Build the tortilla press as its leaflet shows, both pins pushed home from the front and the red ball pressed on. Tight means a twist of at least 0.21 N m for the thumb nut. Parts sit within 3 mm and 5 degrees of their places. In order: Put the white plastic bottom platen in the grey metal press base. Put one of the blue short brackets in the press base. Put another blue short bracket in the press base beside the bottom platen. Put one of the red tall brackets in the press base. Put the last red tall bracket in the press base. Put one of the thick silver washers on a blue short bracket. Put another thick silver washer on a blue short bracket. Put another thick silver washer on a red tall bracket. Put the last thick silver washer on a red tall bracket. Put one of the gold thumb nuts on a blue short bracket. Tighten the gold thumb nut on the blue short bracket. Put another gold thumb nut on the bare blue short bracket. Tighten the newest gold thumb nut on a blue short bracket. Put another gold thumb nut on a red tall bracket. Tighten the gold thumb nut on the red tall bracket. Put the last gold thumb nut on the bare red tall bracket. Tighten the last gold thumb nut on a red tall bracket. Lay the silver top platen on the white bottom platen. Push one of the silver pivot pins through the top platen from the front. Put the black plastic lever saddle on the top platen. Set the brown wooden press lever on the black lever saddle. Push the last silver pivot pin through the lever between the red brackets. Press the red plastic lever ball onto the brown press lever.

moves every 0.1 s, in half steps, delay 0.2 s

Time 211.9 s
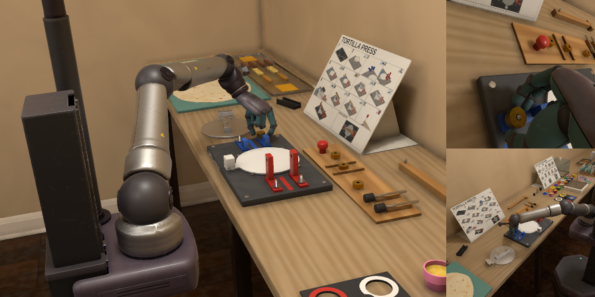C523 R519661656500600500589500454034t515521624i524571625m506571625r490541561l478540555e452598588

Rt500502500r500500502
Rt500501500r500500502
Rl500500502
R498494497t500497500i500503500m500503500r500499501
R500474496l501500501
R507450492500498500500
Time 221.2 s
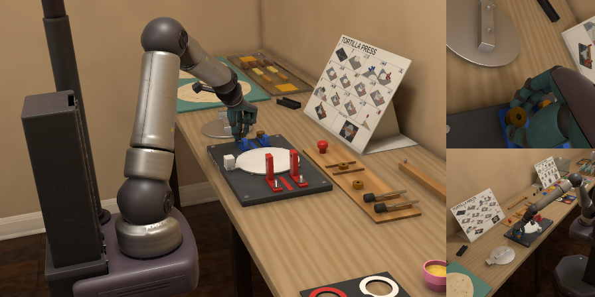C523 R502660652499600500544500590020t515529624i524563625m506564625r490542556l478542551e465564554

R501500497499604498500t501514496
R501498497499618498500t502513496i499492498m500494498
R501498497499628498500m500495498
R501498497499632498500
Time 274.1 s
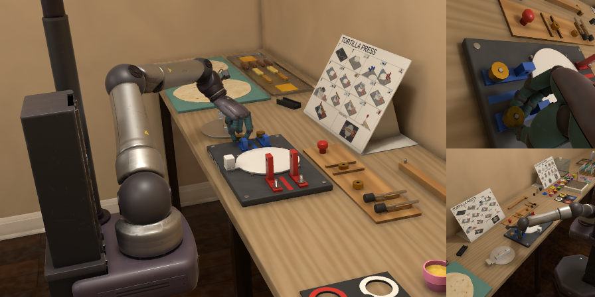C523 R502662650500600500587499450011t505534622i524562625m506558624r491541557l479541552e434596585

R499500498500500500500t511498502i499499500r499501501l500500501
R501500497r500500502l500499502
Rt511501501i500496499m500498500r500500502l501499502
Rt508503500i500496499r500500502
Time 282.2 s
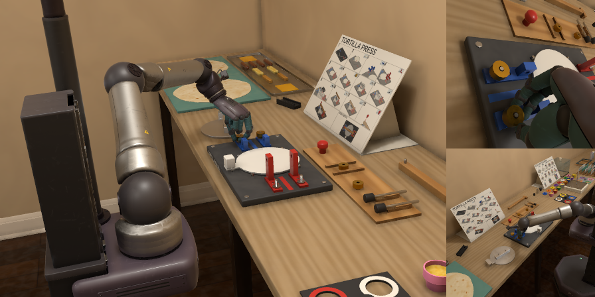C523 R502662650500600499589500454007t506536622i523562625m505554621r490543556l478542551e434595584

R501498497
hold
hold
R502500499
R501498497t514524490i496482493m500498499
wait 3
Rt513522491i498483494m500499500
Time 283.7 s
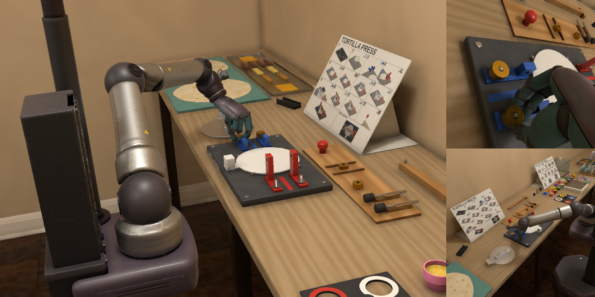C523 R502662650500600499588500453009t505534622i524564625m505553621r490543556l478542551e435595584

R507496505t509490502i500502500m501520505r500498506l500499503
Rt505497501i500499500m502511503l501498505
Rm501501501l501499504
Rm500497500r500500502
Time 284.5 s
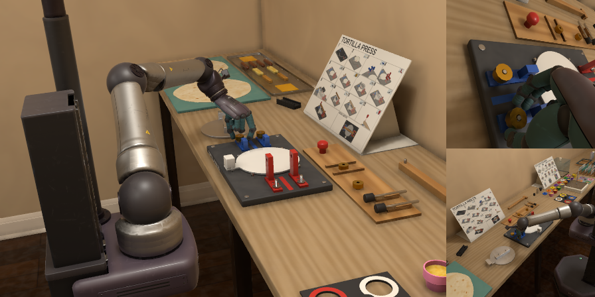C523 R503662652500600500589500454033t515523624i523571625m506571625r490540564l479539558e435595585

R499498498502502499500t500503500m500498500r500500501
R499498498502506499500t500500501m500499500
R499498498500480500500
R501498497500442500500
R498498497500408500500
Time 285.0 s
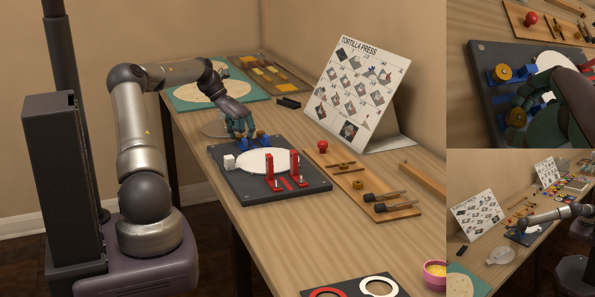C523 R503662652500600500588500452031t515524624i523570625m506569625r490540566l479539560e435595585

R498498497502392499500t500504499i500498500m500498500
R496496498502414499500t500507499i500490500m500490500
R497496499502448499500m500495500
R497494499t499500500i500495500m500495500
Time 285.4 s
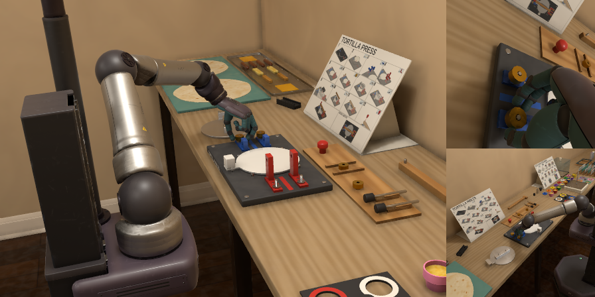C523 R503662652500600500600500501029t515524625i523569625m506568625r490540566l479539560e432585577

R500496500500496500500t500503499m500499499
R499496498500508500500t501519495i499491497m500491497r500500498l500500498
R499498498500520500500t504534487i498484494m499485493r500500497l501500497
R499496498500530500500t505539482i497480492m499482491
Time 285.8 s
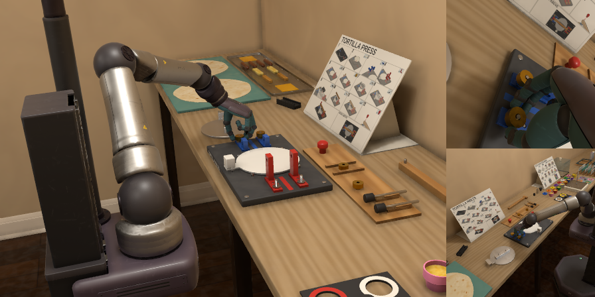C523 R503661652500600500599500516022t515526624i524563626m506563625r490540566l479539560e432580572

R499496498500534500500r500500497l501501497
R499496498500536500500t508538482i496480491m499480490r500500497
R501496497500536500500t510537483i496481492l500500498
R501496497500536500500t511535485m501481491r500500497l500500498
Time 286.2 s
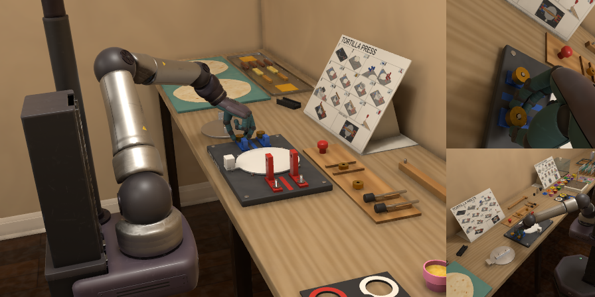C523 R502662652500600500600500499017t511529623i525561625m506562625r490540562l479540556e432583575

R502496499500536500500t511532486m504489494l500500498
R502496499500536500500t511531487i495483493m503490495r500501497l500501498
R501496502500536500500t511528489i495484494m500490495l500501498
R502496499500536500500t512526491i495485495m500490496l500501498
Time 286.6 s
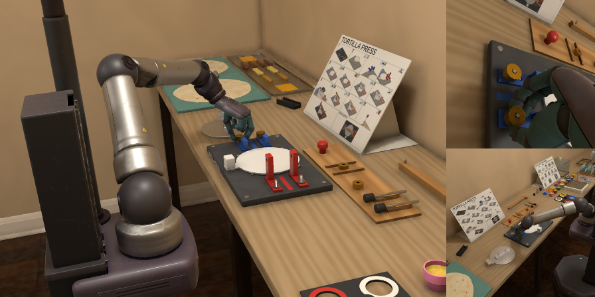C523 R502662651500600500598500478016t511530623i526561625m505559624r490540559l479540554e432588579

R502498499500536500500t512525491r500501499
R501498497501528502500t512524491l500501499
R501498497t512523492i496486494r500501499
Rr499501499
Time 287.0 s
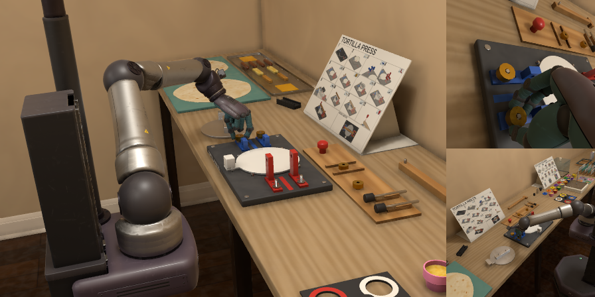C523 R502661652500600500591500459016t511530624i525561626m505561625r490541557l478541551e434593583

Rr499502499
Rt513524492i495486495
Rt512523492i496487495r500501500
Rt506510498i498494498m501495498
Rt499500500i501500500m500501500r500499500
Rt500498500i500502500m500503500
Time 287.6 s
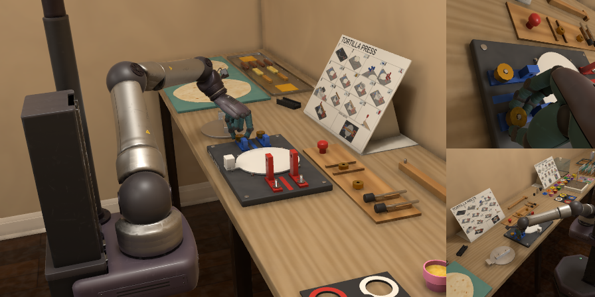C523 R502661652499600500589501455017t512529624i525561625m505561625r490543556l478542551e435594584

Rt500496499i500504499m499505500
Rt502494500i500508500m500508500r500498502l500499501
Rt503495500i498508500m501507500r500498506l501498505
Rt503498501i498504500m501504500l500499503
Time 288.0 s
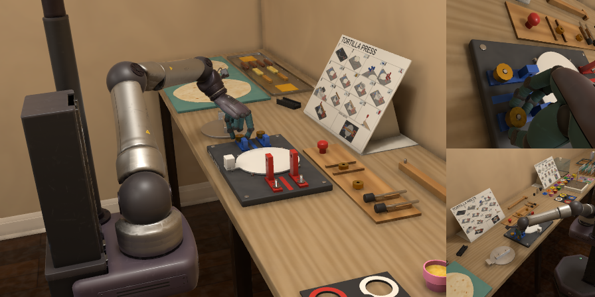C523 R502661652499600500589501455024t511526624i526565625m504565625r490542556l478542551e435594584

Rm501501500l501499505
Rr500500502l501499504
Rt501501500r500500502
Rr500500502l500499502
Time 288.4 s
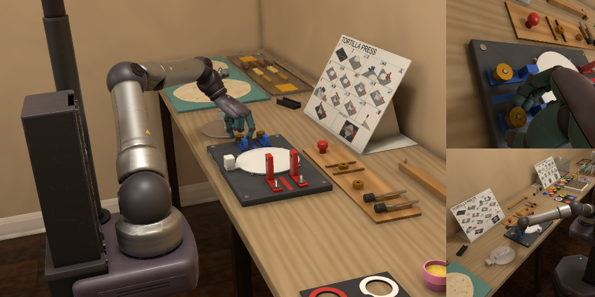C523 R502661652499600500589501455033t514522624i524570625m506571625r490540562l478540556e435594584

Rr500500502
Rr500500502l500500501
Rr500500502
R501484497
R501462497
R506434499
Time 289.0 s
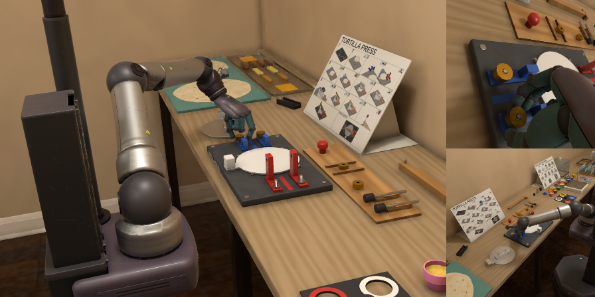C523 R502661652499600500589501455032t515523624i524570625m506571625r490540566l478539559e435594584

R515412498
R542406501
R573408502
R593430502
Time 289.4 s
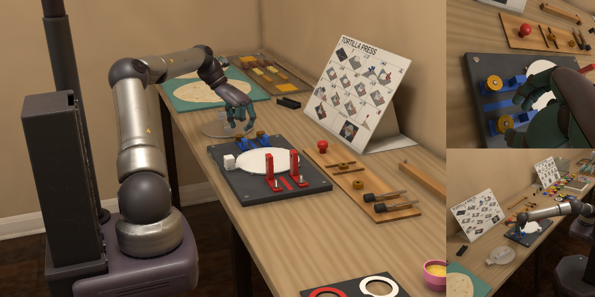C523 R504650652499600500589501455032t515523624i524570625m506571625r490540566l478539559e437592583

R600454503
R592478503
R577490502
R553496500
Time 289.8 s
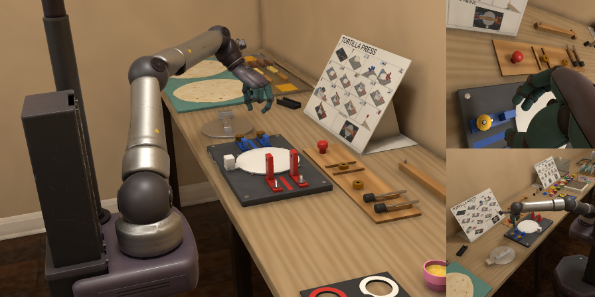C523 R519639653499600500589501455032t515523624i524570625m506571625r490540566l478539559e449592585

hold
hold
R499498498
hold
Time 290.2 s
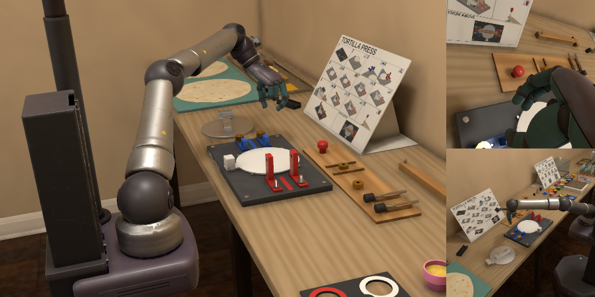C523 R528638653499600500589501455032t515523624i524570625m506571625r490540566l478539559e458595586

hold
hold
B500496500
B500486500
B501471500
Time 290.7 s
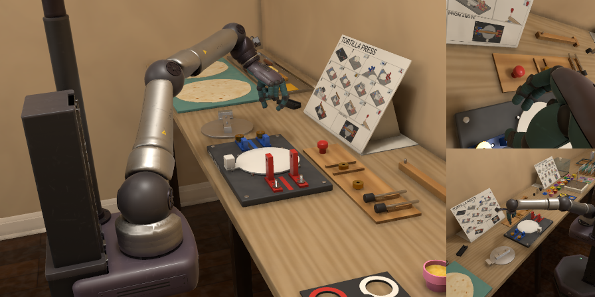C523 R528638653499600500589501455032t515523624i524570625m506571625r490540566l478539559e459595587

B501457499
B501447499
B501440499
B501435499
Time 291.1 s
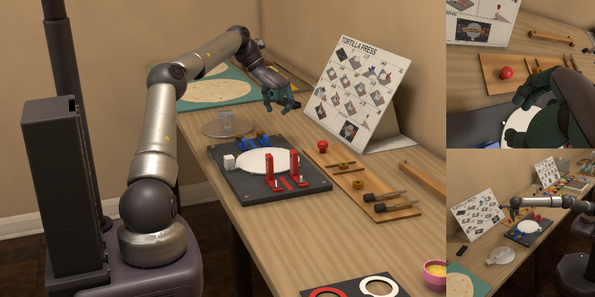C523 R532638641499600500589501454032t515523624i524570625m506571625r490540566l478539559e461595577

B501434499
B501436499
B501441499
B501449499
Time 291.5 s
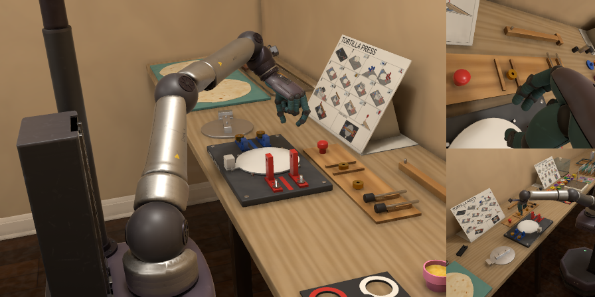C523 R541638615499600500589501454032t515523624i524570625m506571625r490540566l478539559e469595552

B501460499
B501473499
B500487499
hold
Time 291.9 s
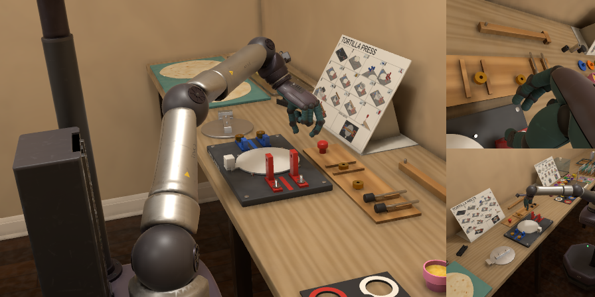C523 R547638595499600500589501454032t515523624i524570625m506571625r490540566l478539559e477596529

hold
hold
hold
hold
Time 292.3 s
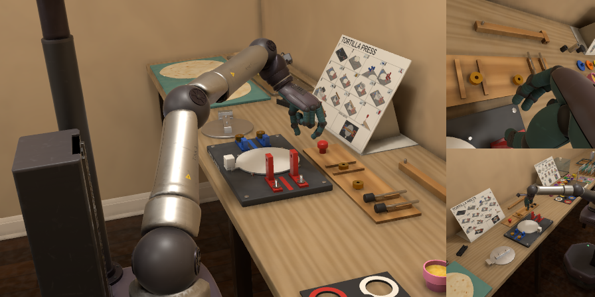C523 R547639595499600500589501454032t515523624i524570625m506571625r490540566l478539559e477596528

hold
hold
R512506498500486500500
R527514499500472500500
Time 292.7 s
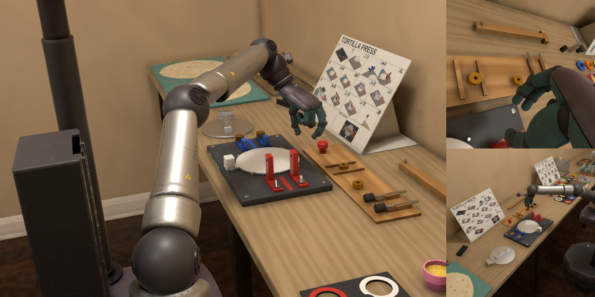C523 R547638594499600500589501454032t515523624i524570625m506571625r490540566l478539559e477595528

R543520499500456500500
R548522500502444499500
R553526500502436499500
R551526501502432499500t500497500i500503500m500503500
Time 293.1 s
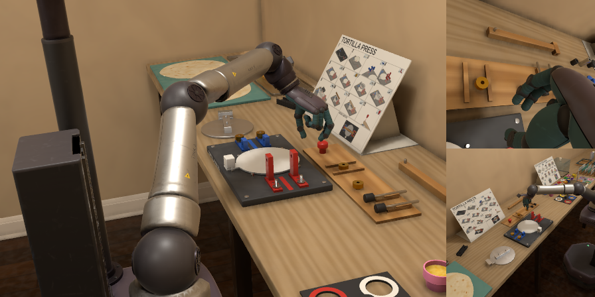C523 R552641594499600499595501470032t515523624i524570625m506571625r490540566l478539559e476593526

R553526500501430497500
R553526500501430497500
R553526500502432499500
R551524501502436499500
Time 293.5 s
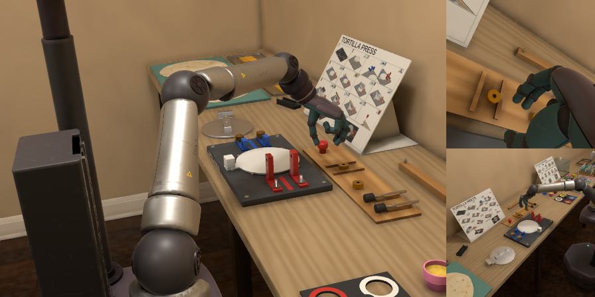C523 R563647595500600499599501515038t515520624i524573625m506573625r490540566l478539559e479585520

R548522500503446498500
R541518500503458498500
R525510500502476499500
hold
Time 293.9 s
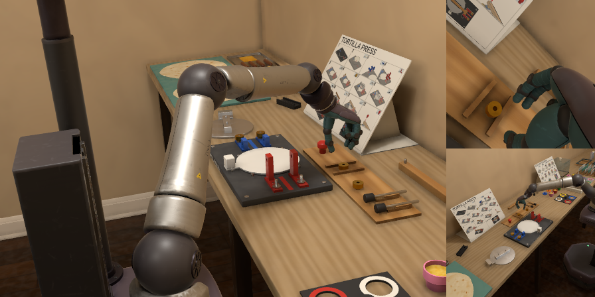C523 R570651595500600500590500544038t515520624i524573625m506573625r490540566l478539559e487582516

hold
hold
R499518510501500502500
R499538523
R499562531
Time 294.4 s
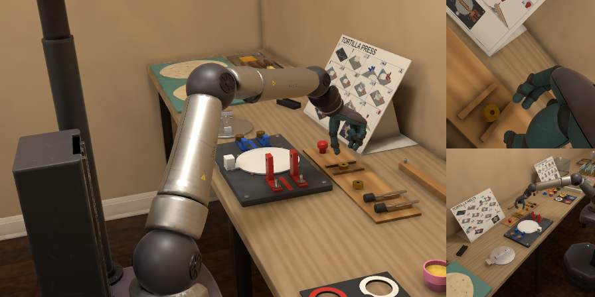C523 R573652595500600500586500551038t515520624i524573625m506573625r490540566l478539559e491581515

R499568526
R496562514
R498548504502498499500
R497526499
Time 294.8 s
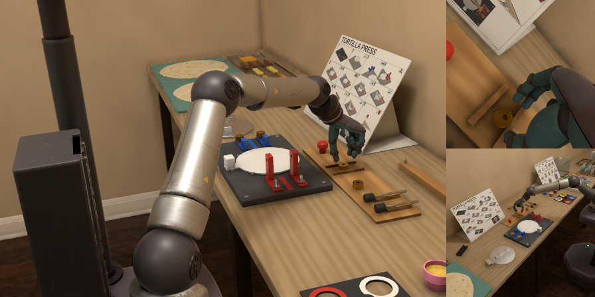C523 R573660600499600500586501551038t515520624i524573625m506573625r490540566l478539559e493587519

hold
hold
Rt500506500i500496500m500495500
hold
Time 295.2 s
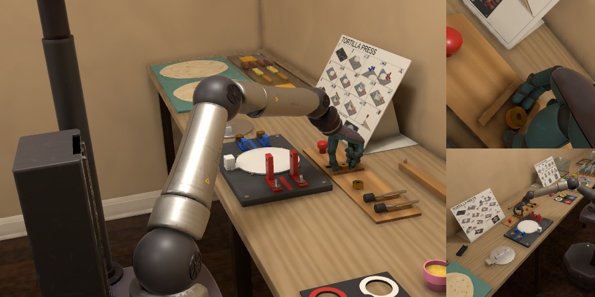C523 R573667601500600500586500552038t515520624i524573625m506573625r490540566l478539559e494589520

Ri500496500m500495500
Rt500504500i500496500m500495500
R498498497t500504500i500496500m500495500
Rt500504500i500496500m500495500
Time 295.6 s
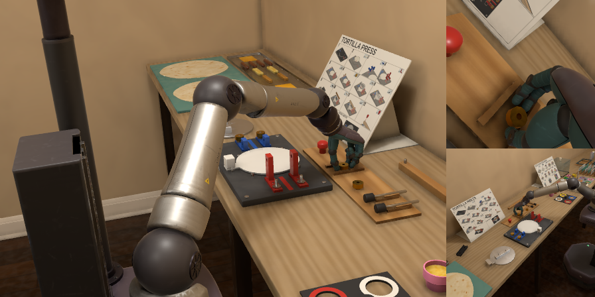C523 R573667601500600500586500552028t515526624i524569625m506568625r490540566l478539559e494589520

Rt500499500i500496500m501500500
R499498498t500499500i500496501
Ri500498500
Rt500506499i499500500m500496499
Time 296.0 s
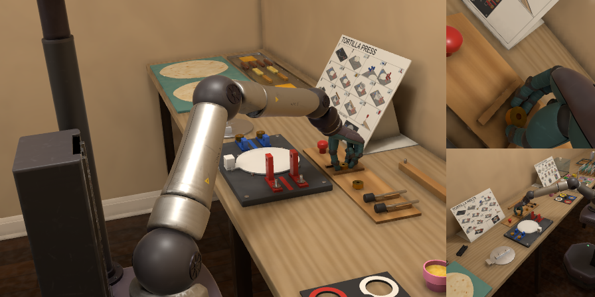C523 R573667601500600500586500552023t515527625i524565625m506565626r490540566l478539559e493589520

Rt501510498i499499499m499495499r500500497l501500497
Rt500506498i499500499m499497499
Rt500506499i500498499m500496499r500500497
Rt500506499i500497499r500500497l500500498
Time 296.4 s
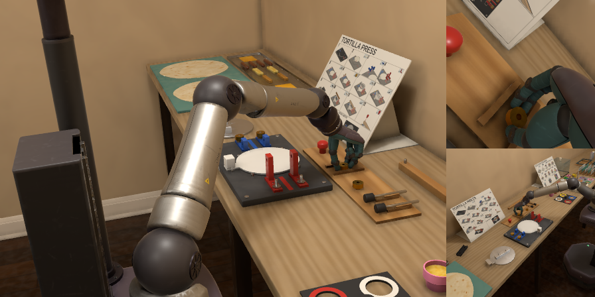C523 R573667601500600500586500552022t515528624i524565626m506565626r490540565l479539559e494589520

Rt500507498m500495498l500500498
Rt500508498r500500497l500500498
Rl501501498
Rr500501498
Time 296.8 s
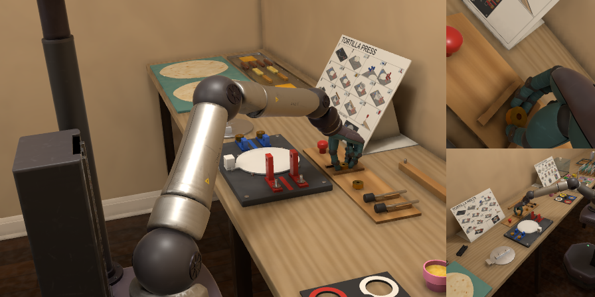C523 R573667601500600500586500552021t515528624i524564625m506565626r490540561l479539555e494589520

R498496497i499497499r500501498l500501498
R499482498
R498462497t500508498r500501498
R493436492500496500500l500501499
